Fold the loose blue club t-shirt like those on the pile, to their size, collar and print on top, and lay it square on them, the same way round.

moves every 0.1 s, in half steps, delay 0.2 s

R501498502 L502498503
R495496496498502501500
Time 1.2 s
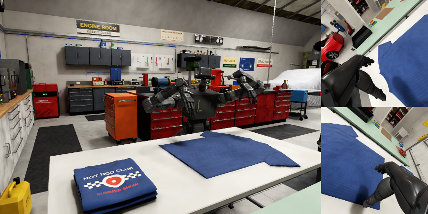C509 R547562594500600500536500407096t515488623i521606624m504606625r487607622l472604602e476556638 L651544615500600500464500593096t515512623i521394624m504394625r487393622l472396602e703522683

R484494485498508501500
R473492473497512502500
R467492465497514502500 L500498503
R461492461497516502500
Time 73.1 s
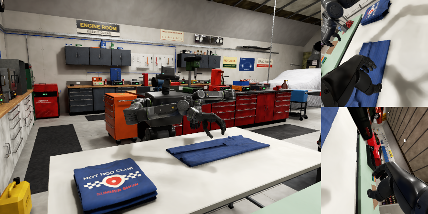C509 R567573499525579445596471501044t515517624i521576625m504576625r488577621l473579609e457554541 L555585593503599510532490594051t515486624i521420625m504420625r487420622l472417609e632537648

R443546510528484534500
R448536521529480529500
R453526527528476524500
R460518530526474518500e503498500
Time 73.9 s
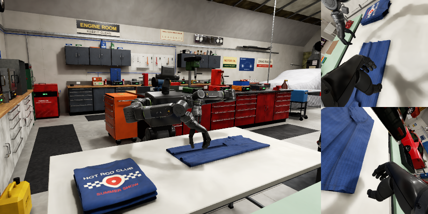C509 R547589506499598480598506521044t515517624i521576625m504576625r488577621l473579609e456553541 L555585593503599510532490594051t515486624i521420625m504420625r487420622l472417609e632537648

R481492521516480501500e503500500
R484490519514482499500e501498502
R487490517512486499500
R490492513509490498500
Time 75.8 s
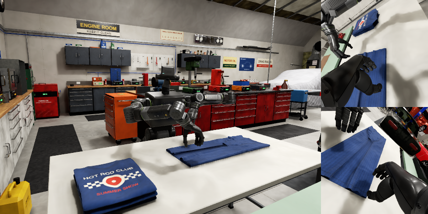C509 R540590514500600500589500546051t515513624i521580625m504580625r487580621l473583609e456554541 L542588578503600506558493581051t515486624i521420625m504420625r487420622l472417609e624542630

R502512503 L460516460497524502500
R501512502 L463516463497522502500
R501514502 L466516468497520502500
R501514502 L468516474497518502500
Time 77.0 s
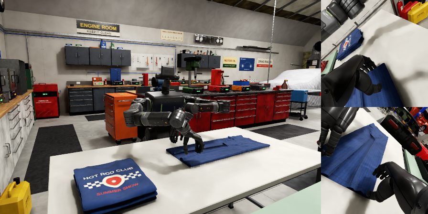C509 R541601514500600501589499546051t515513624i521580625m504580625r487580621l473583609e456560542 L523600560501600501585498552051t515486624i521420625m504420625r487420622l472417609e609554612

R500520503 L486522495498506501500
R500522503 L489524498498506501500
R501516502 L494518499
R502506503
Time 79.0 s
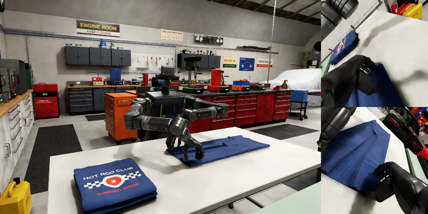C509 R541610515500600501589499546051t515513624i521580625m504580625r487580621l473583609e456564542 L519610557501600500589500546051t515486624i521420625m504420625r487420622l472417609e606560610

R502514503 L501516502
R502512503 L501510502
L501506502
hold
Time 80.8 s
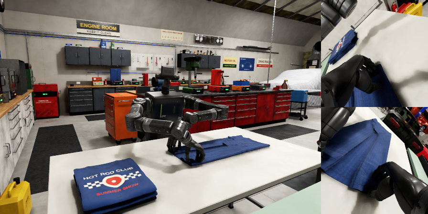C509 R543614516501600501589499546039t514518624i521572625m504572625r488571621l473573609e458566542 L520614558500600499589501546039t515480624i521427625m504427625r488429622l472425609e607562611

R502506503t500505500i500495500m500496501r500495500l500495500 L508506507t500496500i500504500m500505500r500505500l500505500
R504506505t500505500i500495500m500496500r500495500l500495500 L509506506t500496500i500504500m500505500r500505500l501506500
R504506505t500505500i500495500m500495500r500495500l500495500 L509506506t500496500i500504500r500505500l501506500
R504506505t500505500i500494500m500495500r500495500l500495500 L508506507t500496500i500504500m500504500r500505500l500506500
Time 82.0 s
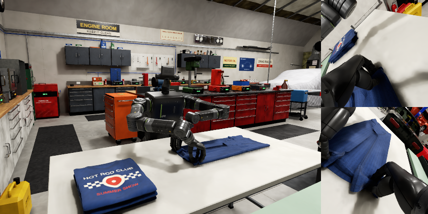C509 R547613518501600501589499546010t515530625i521555626m504556626r487553622l472554609e460566542 L524613559500600499589501546011t515467624i521440625m504441625r487447622l472447610e610562613

Rm500494499 Lt500498499i500507499m500505500
Rt500506499i499497499m500498499 Lt500498499i500503499m500505500
Rt502519495i499491497m500496498 Lm500506500
Rt503532489i498484494m501493496 Lm500506499
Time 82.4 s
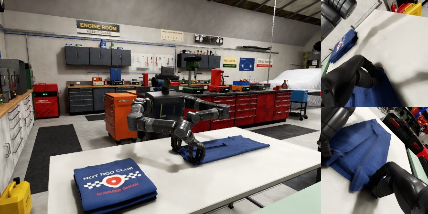C509 R547613518501600500589499546009t515529625i521553626m504552626r487549622l472549609e460566542 L524613559500600499589501546008t515467625i521443626m504444626r487451622l472451610e610562613

Rt505540482i498479490m501490494 Lm500504500
Rm501489494 Lt502483496i500507498m501504498r501500500l500499500
Rt505538482i500478490 Lt503471489i499514495m501507496
Lt505461482i499519492m501510494
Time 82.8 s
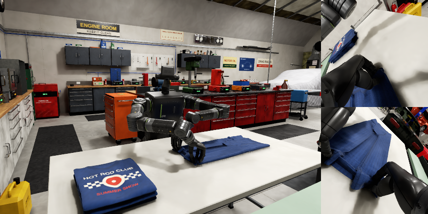C509 R547613518501600500589499546004t515533625i520552626m504551625r487549622l472549609e460566542 L524613559500600499589501546007t515468625i521444625m504448626r487452622l472451610e610562613

Ri498478490 Li499520491r500501500
Rm501488494 Li498519491
Rt505538482 Lm501512494l501501500
Li500520491r500503499
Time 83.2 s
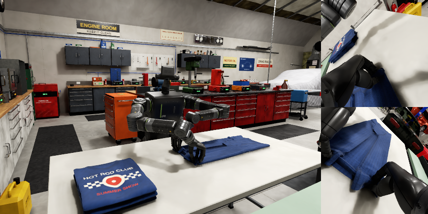C509 R547613518501600500589499546004t515533625i521552626m504551626r487549622l472549609e460566542 L524613559500600499589501546003t514464624i520445625m504447626r487451623l472450610e610562613

hold
Lt505464482
hold
R500502503500500503500 L504502505
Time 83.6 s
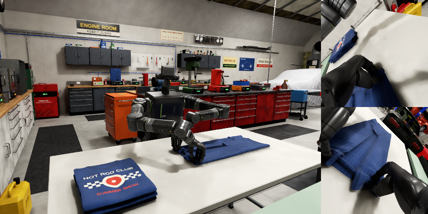C509 R547613518501600500589499546003t516533625i521552626m508551626r487549622l472549609e460566542 L524613559500600499589501546003t515464625i523445626m504447626r487451623l473451610e610562613

R501490504 L508490507501500502500r501502499
R505478506498500504500e508480497 L510478507
R510468507498500504500e513474498 L512468509500500503500
R513460510498500504500 L510462510498500504500
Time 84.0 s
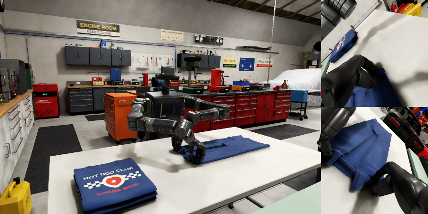C509 R547612518499600500589500546003t516533625i521552626m508551626r487549622l472549609e461565542 L525612560499600499589501546003t515464625i524446626m504447626r487451623l473451610e611561614

R513460510 L513460510
R514460509497500502500 L516460511498500504500
R517460510 L517460510
R518458511498500504500 L518458511500500503500
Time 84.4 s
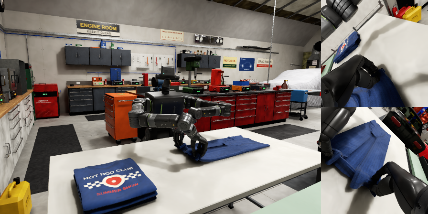C509 R550604519497600499589504546003t516533625i521552626m508551626r487549622l472549609e463559542 L527604562497600498589504546003t515464625i524446626m504447626r487451623l473451610e614558617

R520456513 L520456513498500504500
R522454513 L522456513
R525454514498500501500 L523456515498500504500e519480523
R526452515498500504500 L526452515
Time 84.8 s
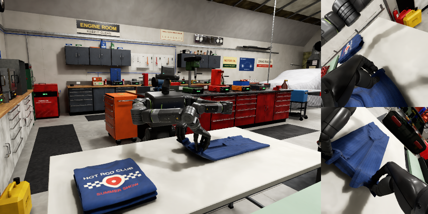C509 R554595522495600498589505546003t516533625i521552626m508551626r487549622l472549609e468555542 L531595564494600497588507546003t515464624i524445626m504447626r487451623l473451610e618555621

R527450517 L527450517498500504500i495519491
R530448517e536466508 L530450517498500504500
R533448518498500501500 L534450519498500504500
R535446521 L535448521498500504500
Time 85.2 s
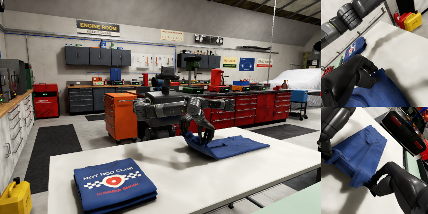C509 R560585524493600497589507546003t516533625i521552626m508551626r487549622l472549609e474549543 L537585567491600495588510546003t515464624i524445626m504447626r487451623l473451610e623551627

R537446523498500501500 L537446520499500506500
R538444521500500503500 L538444521498500504500
R540442520 L541442522498500504500
R533450521498500501500 L534450519
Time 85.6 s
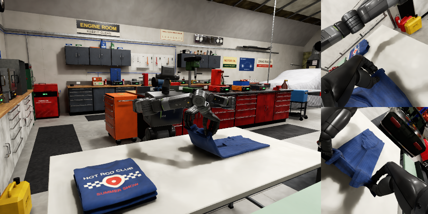C509 R566576528492600496588509546003t516533625i521552626m508551626r487549622l472549609e480544545 L544576570488599494588513546003t515464624i524445626m504447626r487451623l473451610e626550632

R517474513 L518474511
hold
L497500500500500500500
hold
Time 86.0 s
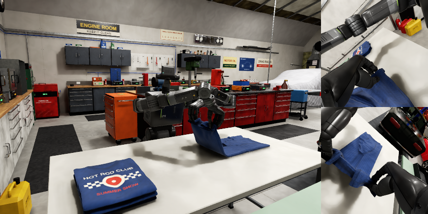C509 R572568531491600496588510546003t516533625i521552626m508551626r487549622l472549609e489538549 L550568573487599493588515545003t515464624i524445626m504447626r487451623l473451610e629548638

hold
L497498502
R496498501 L496498501
R494498502 L493498500
hold
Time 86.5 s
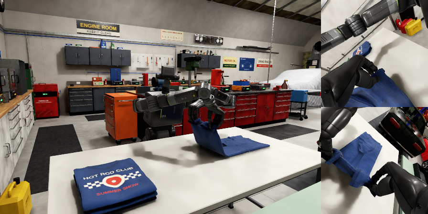C509 R572568531491600496588510546003t516533625i521552626m508551626r487549622l472549609e489538549 L550568573487599493588515545003t515464624i524445626m504447626r487451623l473451610e629548638

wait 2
R498498501
hold
B500504500
B500513500
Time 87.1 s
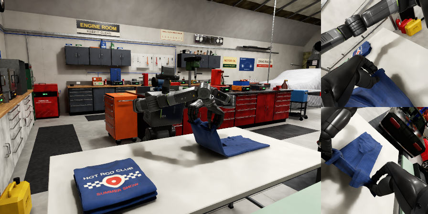C509 R572568531491600496588510546003t516533625i521552626m508551626r487549622l472549609e488538549 L549568573487599493588515545003t515464624i524445626m504447626r487451623l473451610e629548638

B500523500
B500533499
B500541499
B500547500
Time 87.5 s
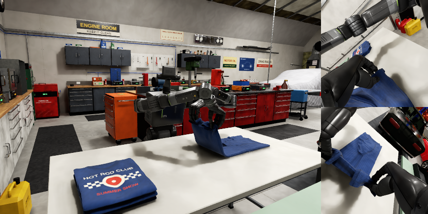C509 R577568534492600496588509546003t516533625i521552626m508551626r487549622l472549609e497538553 L554568576487599493588514545003t515464624i524445626m504447626r487451623l473451610e637548642

B500554500
B500558499
B500561499
B500562500
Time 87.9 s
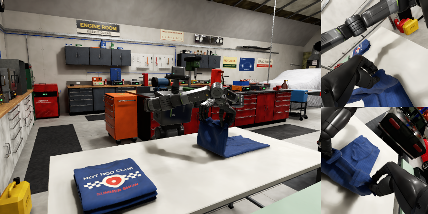C509 R597568544491600496588509546003t516533625i521552626m508551626r487549622l472549609e517538564 L574568586487599493588515545003t515464624i524445626m504447626r487451623l473451610e658548652

B500563500
B500560499
B500558499
B501554499
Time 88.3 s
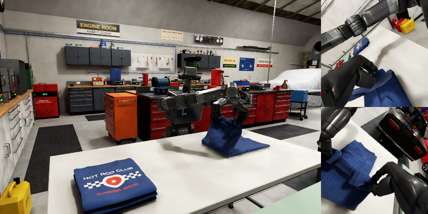C509 R622569557491600496589510545003t516533625i521552626m508551626r487549622l472549609e541538577 L599568599487599493588515545003t515464624i524445626m504447626r487451623l473451610e682548665

B501547500
B500541500
B500532500
B500523500
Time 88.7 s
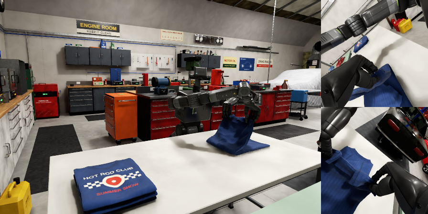C509 R642569567491600496589510545003t516533625i521552626m508551626r487549622l472549609e560538586 L620568609487599493588515545003t515464624i524445626m504447626r487451623l473451610e701548674

B500514500
hold
hold
B500500500
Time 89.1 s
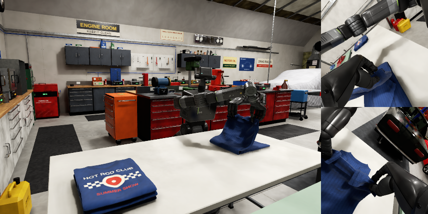C509 R650568571491600496589510545003t516533625i521552626m508551626r487549622l472549609e566538589 L627568613487599493588515545003t515464624i524445626m504447626r487451623l473451610e707548677

hold
hold
hold
hold
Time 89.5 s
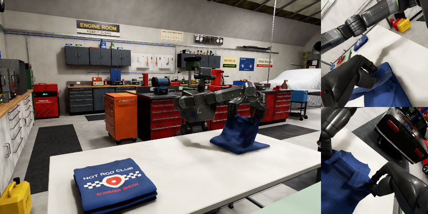C509 R649569571491600496589510545003t516533625i521552626m508551626r487549622l472549609e566538590 L627568613487599493588515545003t515464624i524445626m504447626r487451623l473451610e707548677

hold
hold
R508514507 L509514508498500501500
R518528514 L520530513498500504500
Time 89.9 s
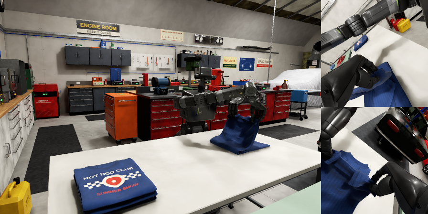C509 R650569571491600496589510545003t516533625i521552626m508551626r487549622l472549609e566538590 L627568613487599493588515545003t515464624i524445626m504447626r487451623l473451610e707548677

R525538517 L527538517498498504500
R525536517 L526536515498498504500
R522538516500498500500 L522538516
R521538515 L521538515500500503500
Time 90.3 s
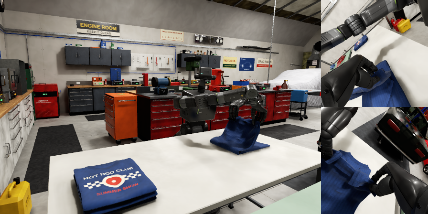C509 R654574573491600496589510545003t516533625i521552626m508551626r487549622l472549609e569542590 L631575615485598492587517545003t515464624i524445626m504447626r487451623l473451610e711554684

R520538513 L520538513
R518538514 L520536513498500501500
R516536511 L518536511
R516536511 L517538513500500500500e507514527
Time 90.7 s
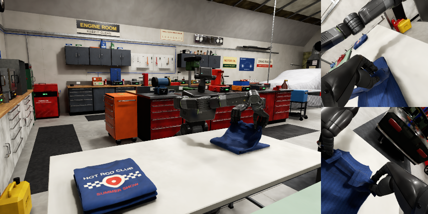C509 R658583576491600496588510546003t516533625i521552626m508551626r487549622l472549609e572547591 L636583618483598491587519545003t515464624i524445626m504447626r487451623l473451610e713559690

R516536511499500498500 L516538511
R516538511e516514505 L516536511
R514536509 L514538509
R513536510 L514538509
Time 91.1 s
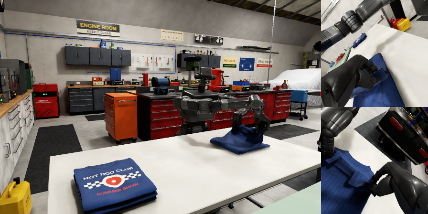C509 R662591578491600495588510546003t516533625i521552626m508551626r487549622l472549609e575550592 L640591620482598491587520545003t515464624i524445626m504447626r487451623l473451610e714562696

R513538510 L513538510
R512538509 L512536509
R512536509 L512536509
R509534508 L510534507
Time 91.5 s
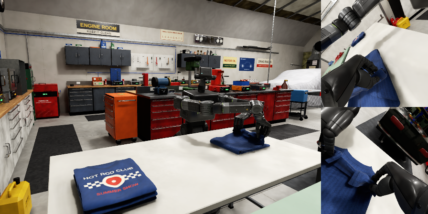C509 R665598580491600495588510546003t516533625i521552626m508551626r487549622l472549609e577553593 L643598622482598491587520545003t515464624i524445626m504447626r487451623l473451610e715565699

R505520506 L506520505
L500506503
R497498500 L497498500
hold
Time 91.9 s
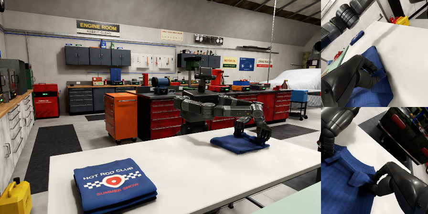C509 R668605581491600495588510546003t516533625i521552626m508551626r487549622l472549609e579557594 L645605623482598491587520545003t515464624i524445626m504447626r487451623l473451610e715568702

hold
hold
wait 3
R496496501502500496500t503533485i498483492m497491495r500501500l499503501 L497496500500500497500t503469486i496515493m500509495r500499500l498497501
R496494501504500495500t501512495i500502499m496506499r499515502l497515503 L497496500502500493500t501492496i498498499m500493499r499489501l496484503
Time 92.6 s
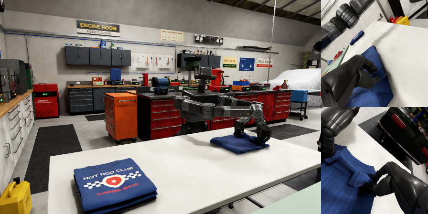C509 R668605581492600495588510546003t516533625i521552626m508551626r487549622l472549609e579557594 L645605623483598491587520545003t515464624i524445626m504447626r487451623l473451610e715568702

R494496499504500492500t499485500i500527501m498525501r498530501l499531502 L496496498504500489500t500519501i499480500m500479500r499471501l497470502
R494494499504500489500t499473500i500529500m498529500r499529500l501529500 L494496499506500488500t500530501i500476500m501470499r499469500l501467499
R493496500508500487500t499469500i498525498m498524499r501518498l503523497 L494494499508500487500t500533500i499477500m501474499r501479498
R493496500508500487500t500484500i499514498m498514499r502510498 L493494498508500487500t500516499i499485499m500486499r502492498
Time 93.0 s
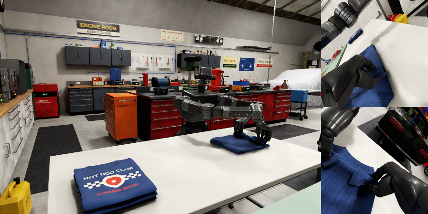C509 R668605581496600498589505546021t516530624i522566627m505566626r485570624l469570613e577558593 L645605623488599493588514546021t515470624i522434626m504433626r486432624l469430613e715567700

R493496500508500484500i499506499m499506499r502506499l501507498 L493494498507500485500t500504499i500493499m500496499r501495498l502496498
R492494499508500484500t500501500 L494494499507500482500
R493494500508500484500 L493494500509500481500m500501500e493476468
R493492500507500482500 L493494498510500483500t500499500r500499500l500499500
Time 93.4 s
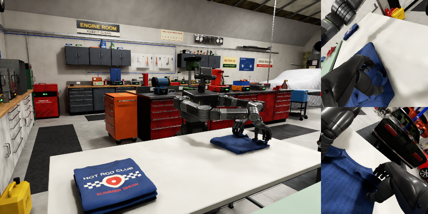C509 R667604581506600503589493546063t515507625i521585625m504585625r487585622l472587609e572562591 L645604623497600499589503546064t515493624i521415625m504414625r487416622l472414610e714564695

R492494499509500481500e474518492 L493494498510500483500
R492496499510500483500 L493494498509500481500
R492496499508500484500 L493494498509500481500
R493496500508500484500 L493496498508500484500
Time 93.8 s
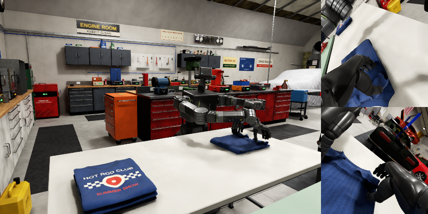C509 R666603580518598509587480545062t515508624i521586625m504586625r487586622l472588609e566566589 L645604622510599506588489546062t515492624i521414625m504415625r487414622l473412609e712560688

R492494499510500483500 L493494498508500484500
R493496500508500484500 L493496500508500484500
R494494499508500484500 L493494500508500484500
R494494499507500485500 L494496499507500485500
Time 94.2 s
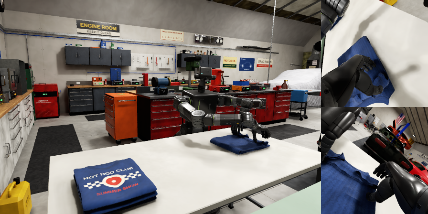C509 R666603580529594515584467543062t515508624i521586625m504586625r487586622l472588609e562571588 L644603622522597512586475545062t515492624i521414625m504415625r487414622l473412609e709556681

R494498499506500488500 L494496499507500485500
R496496501506500488500 L496496498505500486500
R496496501504500489500 L494496499504500489500
R496496501504500492500 L496496501504500492500
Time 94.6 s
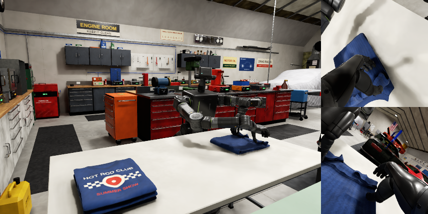C509 R665602580539590520580456541062t515508624i521586625m504586625r487586622l472588609e558576588 L644602622533593517582463543062t515492624i521414625m504415625r487414622l473412609e706553674

hold
hold
hold
hold
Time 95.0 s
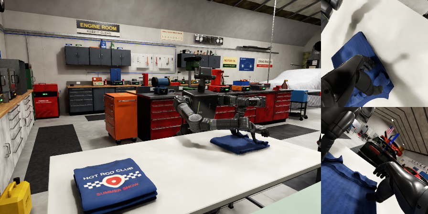C509 R665602580542588522578452540062t515508624i521586625m504586625r487586622l472588609e557578589 L644602622536591519581459542062t515492624i521414625m504415625r487414622l473412609e704552672

R502502499 L499504506
R508508497 L501510512
R512512499 L503514515
R513510500 L505512514
R513506500 L507508512
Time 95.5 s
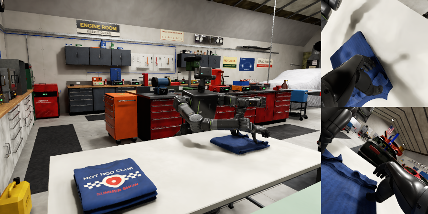C509 R667604579542588522578452540062t515508624i521586625m504586625r488586622l472588609e560578590 L644604623536591519581460542062t515492624i521414625m504415625r487414622l473412609e705553673

R512502503 L508504514
R515500507 L510502513
R516498508 L512498513
R517498510 L517498513
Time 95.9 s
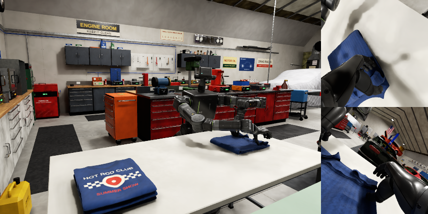C509 R669605580542588522578452541062t515508624i521586625m504586625r487586622l472588609e562579590 L646605625536591519581459542062t515492624i521414625m504415625r487414622l473412609e706554675

R520496513 L520498513e510494520
R521496515 L522498513
R522498513 L522496513
R522498513 L524498512498500501500
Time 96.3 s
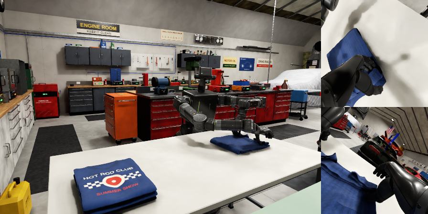C509 R673605582542588522578452541062t515508624i521586625m504586625r488586622l472588609e566578592 L649606628536591519581459542062t515492624i521414625m504415625r487414622l473412609e709554679

R522498513e523492508 L524498512
R523496515e523492508 L524498512
R521496515e524494509 L522498513501500502500
R521496515e524496512 L522496513500500503500
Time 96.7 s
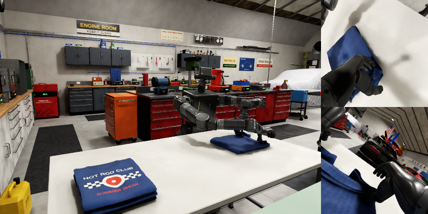C509 R679605584542588522578452541063t515508624i521586625m504586625r488586622l472588609e571577593 L655606630535592518581460543062t515492624i521414625m504415625r487414622l473412609e711554685

R520496513e524494512 L521496512
R521498515e526490511 L521498512498500501500
R521496512e524486509 L520498513
R521496512498500501500e526486511 L521498515498500501500
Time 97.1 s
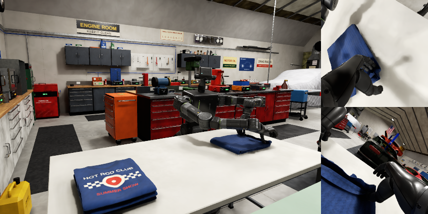C509 R684605587542588522578452541063t515508624i521586625m504586625r488586622l472588609e576575596 L660605633534593517582462543062t515492624i521414625m504415625r487414622l473412609e714554692

R520496513e527484513 L521496512500500503500
R520496513498500501500e528482514 L521496512500500503500
R518496511498500501500 L520496513500500503500
R512496509498500501500 L512498509498500501500
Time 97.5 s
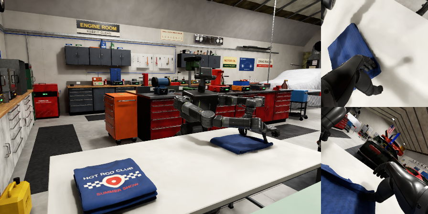C509 R688605589541588522578453541063t515508624i521586625m504586625r488586622l472588609e580573597 L665605635532593517583464543062t515492624i521414625m504415625r487414622l473412609e715554697

hold
hold
R496498501
hold
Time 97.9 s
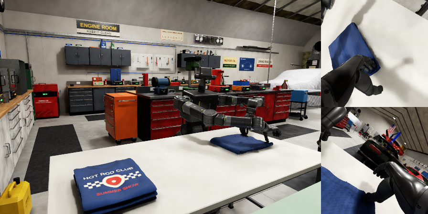C509 R691605591540589521579454541063t515508624i521586625m504586625r488586622l472588609e583571599 L667605637531594516583465543062t515492624i521414625m504415625r487414622l473412609e716555701

R497490502 L502488503500498500500
R497474502500500503500e501478494 L508474507500494503500
R496462501500502503500e498468491 L509462508498492504500
R496460501e497470492 L507460510496490505500
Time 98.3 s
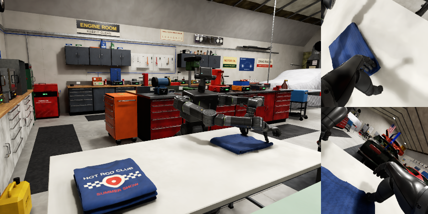C509 R691604591540589521579455541063t515508624i521586625m504586625r488586622l472588609e583571599 L667604637531594517583465544062t515492624i521414625m504415625r487414622l473412609e716554701

R494464499498502501500 L505462506496488505500
R493472500498502501500 L502468503498488504500
R492474499500504500500 L500472500498486504500
R485478493500504500500 L499476498496484505500
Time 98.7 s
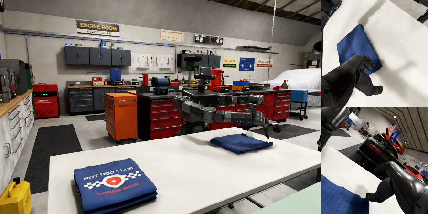C509 R690596590539590519580456541063t515508624i521586625m504586625r488586622l472588609e581564597 L669596638526595517580469552062t515492624i521414625m504415625r487414622l473412609e716552706

R478480487500506500500 L495476496495480506500
R469482481500506500500 L491478494492478506500
R460480472500508500500 L486478491490476507500
R451480467500510500500 L482478489490474507500
